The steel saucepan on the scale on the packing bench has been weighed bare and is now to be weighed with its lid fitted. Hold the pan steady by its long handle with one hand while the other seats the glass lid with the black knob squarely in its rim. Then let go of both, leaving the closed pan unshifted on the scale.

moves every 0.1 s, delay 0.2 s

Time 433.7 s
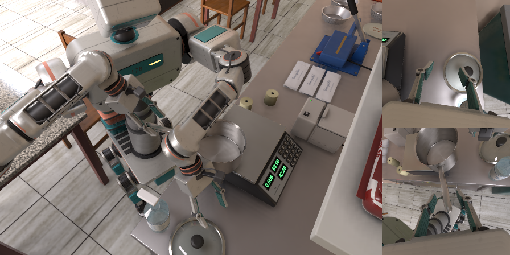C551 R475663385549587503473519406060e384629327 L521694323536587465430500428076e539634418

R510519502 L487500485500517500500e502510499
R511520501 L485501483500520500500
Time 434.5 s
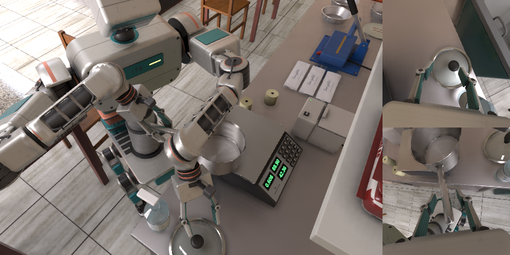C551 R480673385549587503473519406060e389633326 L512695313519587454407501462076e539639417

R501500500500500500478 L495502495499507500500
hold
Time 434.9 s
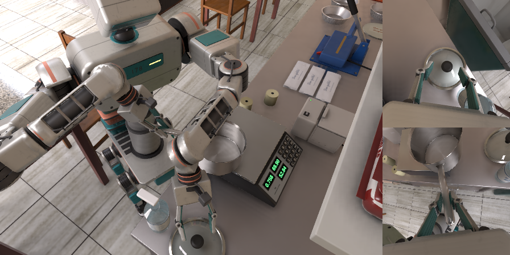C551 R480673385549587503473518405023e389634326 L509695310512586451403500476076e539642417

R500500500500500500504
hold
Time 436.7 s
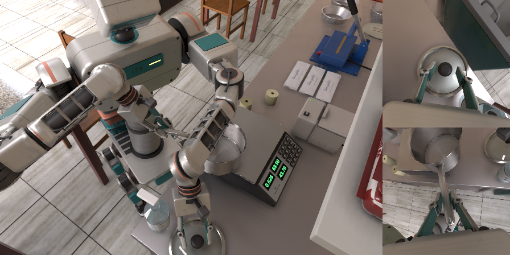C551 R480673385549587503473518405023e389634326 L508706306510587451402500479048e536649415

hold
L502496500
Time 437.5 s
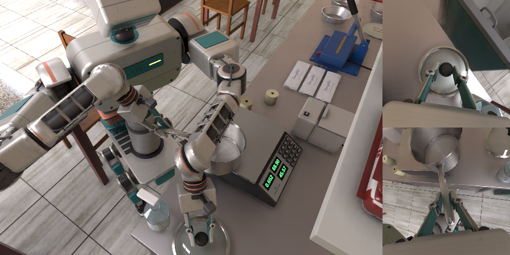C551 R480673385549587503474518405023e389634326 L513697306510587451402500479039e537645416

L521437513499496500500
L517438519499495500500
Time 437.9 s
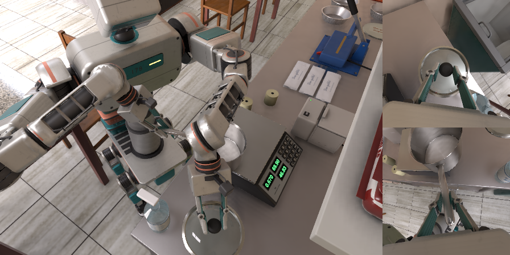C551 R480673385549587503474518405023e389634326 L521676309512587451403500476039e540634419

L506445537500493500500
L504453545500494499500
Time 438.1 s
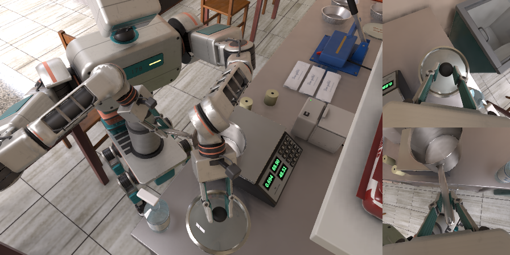C551 R480673385549587503474518405023e389634326 L523665314513587452404499473039e542627422

L504462554501494500500e525472532
L503474560501494500500
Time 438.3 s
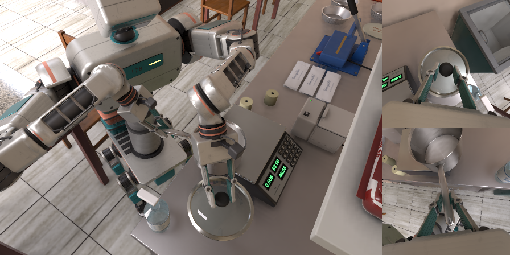C551 R480673385549587503474518405023e389634326 L524655320516586452405500469039e545620426

L503487564501494500500
L503498567500494500500
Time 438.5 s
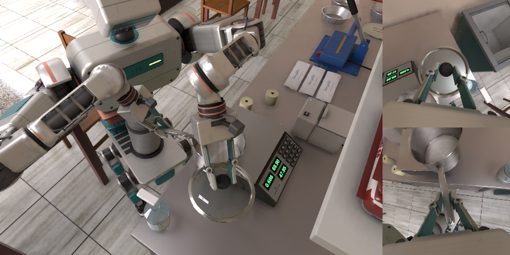C551 R480673385549587503474518405023e389634326 L524649330517586453406500465039e549614432

L502507568501494500500
L502512566501494501500
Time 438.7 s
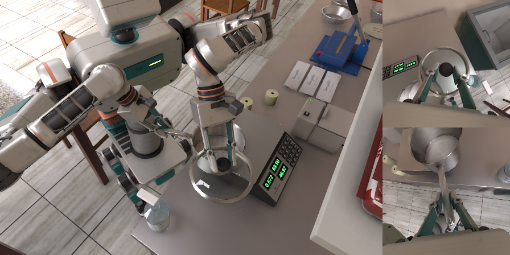C551 R480673385549587503474518405023e389634326 L525647341519586453407500462039e555611439

L501513561501494501500
L501512553501495501500
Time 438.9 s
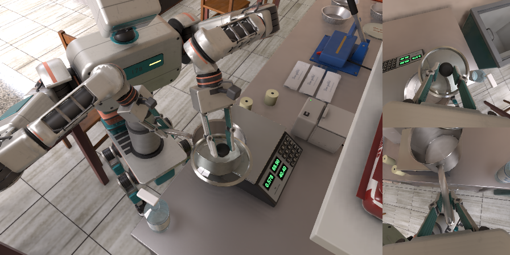C551 R480673385549587503474518405023e389634326 L525648353521586453409500459039e561610447

L500510542501496500500e516503521
L500507529
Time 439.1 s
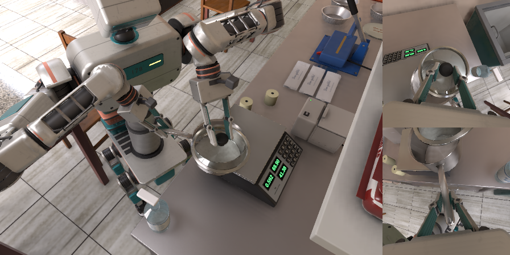C551 R480673385549587503474518405023e389634326 L526650364522586454410499456039e566609453

L500505517
L500502509
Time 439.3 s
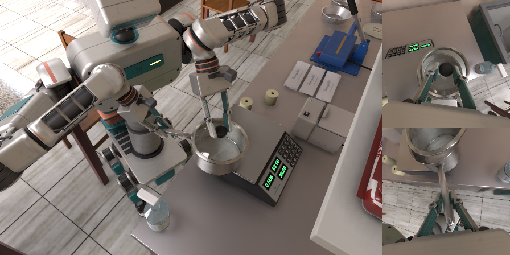C551 R480673385549587503474518405023e389634326 L526652371523586455411500454039e570610458

hold
hold
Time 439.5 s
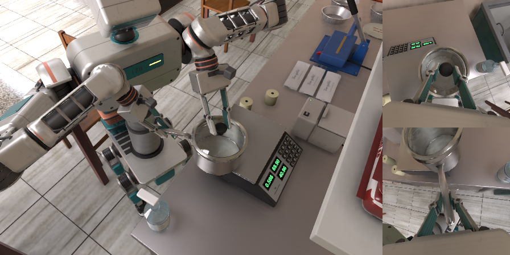C551 R480673385549587503474518405023e389634326 L526653374524586455412500453039e571610460

hold
L501503501
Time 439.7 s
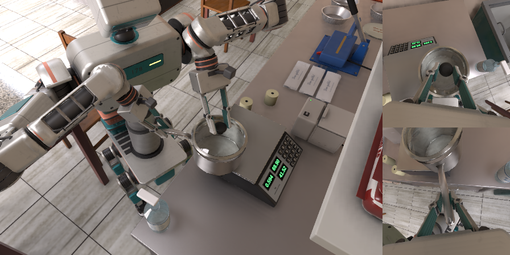C551 R480673385549587503474518405023e389634326 L526653374523586455412500453039e571610460

L502506502
L502508502
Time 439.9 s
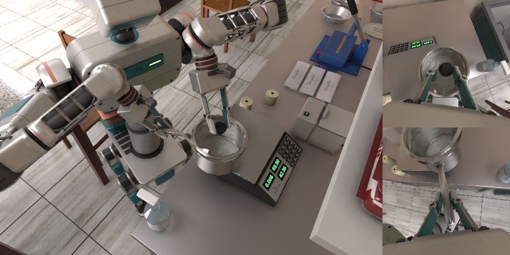C551 R480673385549587503474518405023e389634326 L526653374523586455412500453039e571610460

L501508501
L500508500
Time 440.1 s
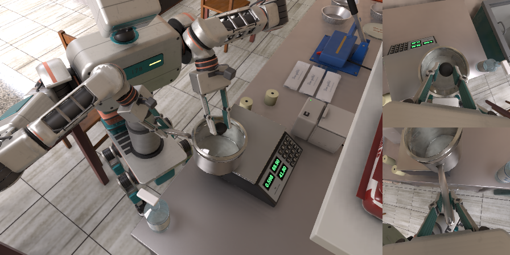C551 R480673385549587503474518405023e389634326 L526654375524586455412500453039e572611460

L500507500
L500506500
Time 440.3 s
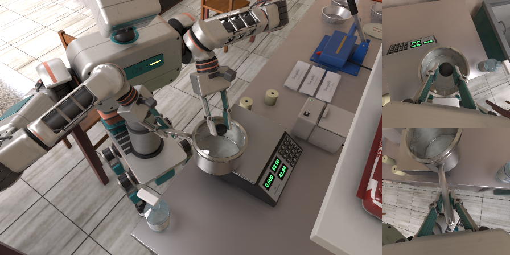C551 R480673385549587503474518405023e389634326 L526656375523586455412500453039e572612460

L500504500
hold
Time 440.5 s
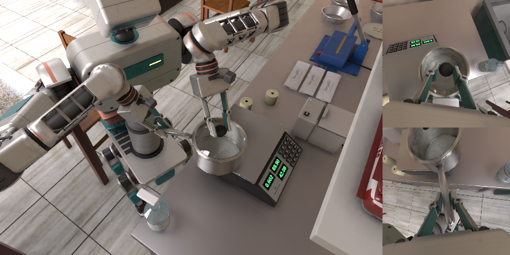C551 R480673385549587503474518405023e389634326 L526657375523586455412500453039e573612460

hold
L500502500500500500536
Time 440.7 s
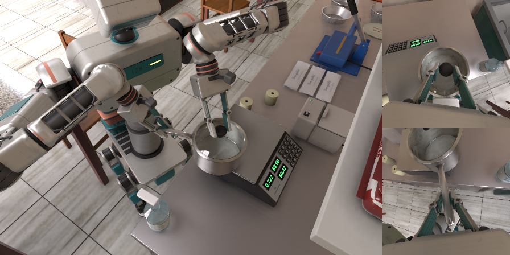C551 R480673385549587503474518405023e389634326 L526658375523586455412500453039e573613460

R500500500500501500537 L500499500
L499495502
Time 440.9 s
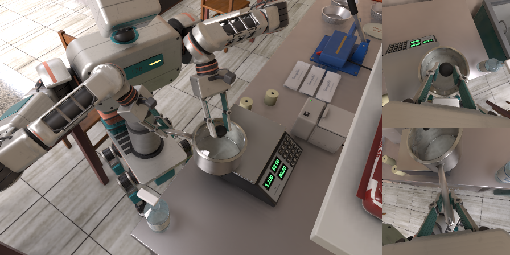C551 R480673385549587503474518405023e389634326 L526658375523586455412500453039e573613460

L497488504
R500500500 L495480508
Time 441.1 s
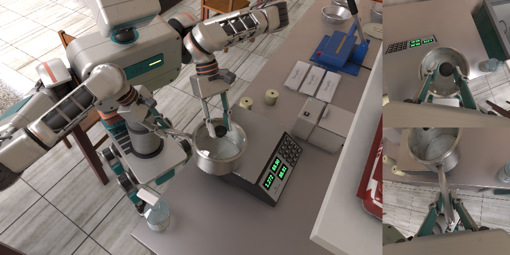C551 R480673385549587503473518405032e389634326 L526658375523586455412500453055e573613460

R499499500 L494473510
R496491500 L494470511
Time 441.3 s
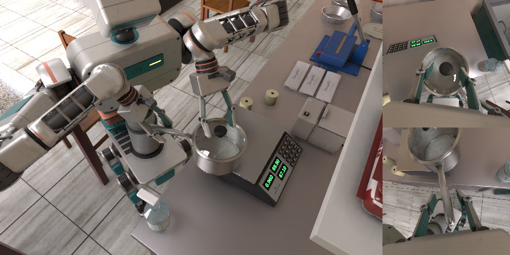C551 R480673385549587503473518406060e389634326 L526655376523586455412500453076e573612461

R492480499 L495468511
R487465499 L495468510
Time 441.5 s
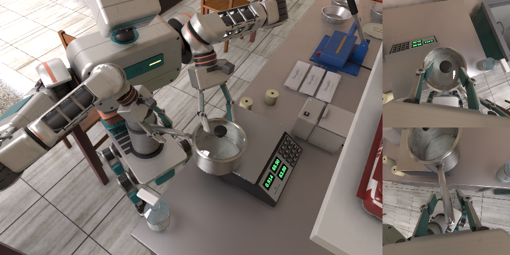C551 R480673385549587503473518406060e389634326 L525650378523586455412500453076e572609462

R483455499 L495468510
R482450499 L495469509
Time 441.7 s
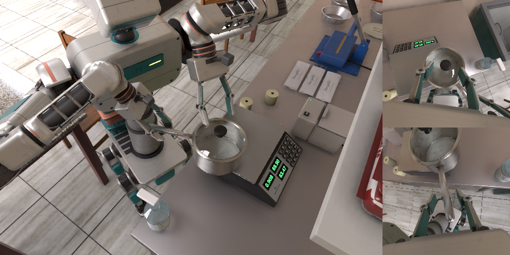C551 R479669385549587503473518406060e388632326 L524645379523586455412500453076e570606464

R483451499 L495471509
R487460499 L496477507
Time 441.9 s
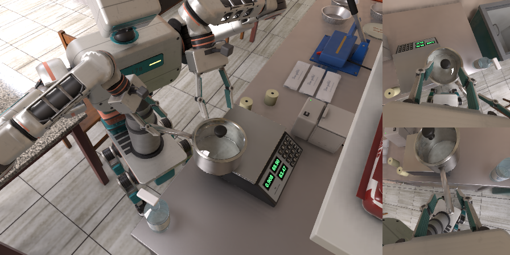C551 R476661385549587503473518406060e386629327 L523639381523586455412500453076e569603465

R491470500 L497483505
R495483500 L499491502
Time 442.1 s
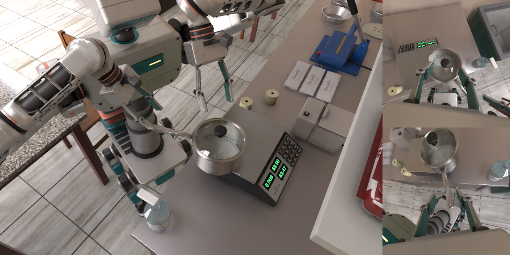C551 R473652385549587503473518406060e383625329 L522634383523586455412500453076e567600467

hold
hold
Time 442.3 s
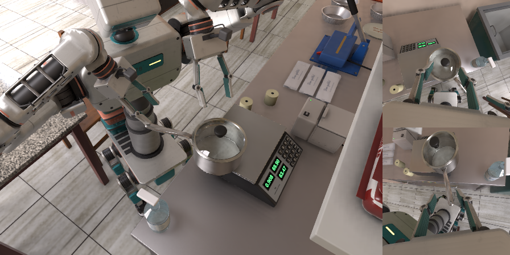C551 R471647385549587503473519406060e381622330 L522631384523586455412500453076e566598468

hold
hold
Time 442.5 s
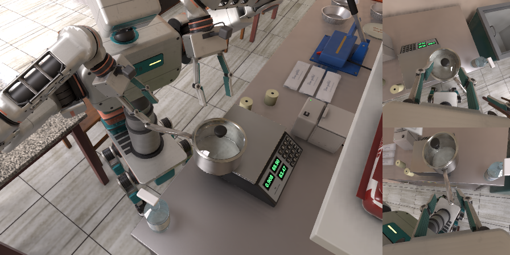C551 R471646385549587503473518406060e381621331 L522631384523586455412500453076e565598468

hold
hold
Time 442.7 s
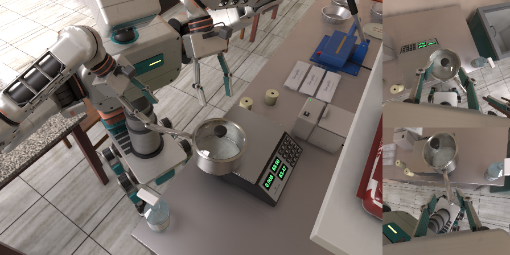C551 R471646385549587503473518406060e381621331 L522631384523586455412500453076e565598468

hold
hold
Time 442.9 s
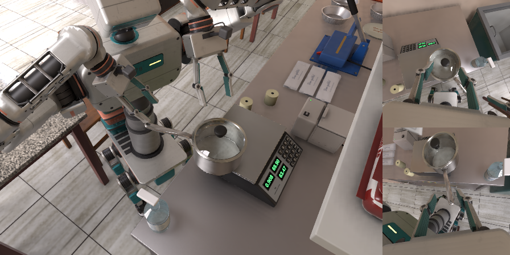C551 R471646385549587503473518406060e381621331 L522631384523586455412500453076e565598468

hold
hold
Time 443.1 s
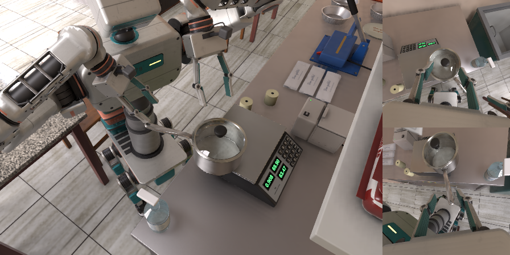C551 R471646385549587503473518406060e381621331 L522631384523586455412500453076e565598468

hold
hold
